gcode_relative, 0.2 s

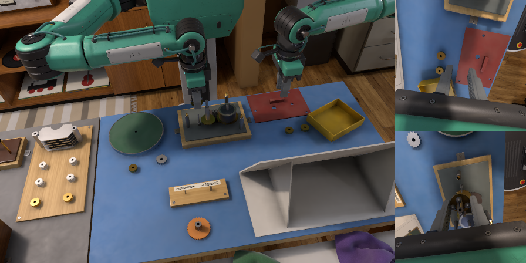R 468 -46 141, 0 0 -100, -100 -2 0, 35. L 468 208 137, 0 0 -100, -100 -2 0, 28. Base. Camera 1145 -76 784, -65 2 -76, 11 99 -7

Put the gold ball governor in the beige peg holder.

T1 G91 G1 X19.8 Y-6.2 Z10.0 A0.0 B0.0 C0.0 S0.0
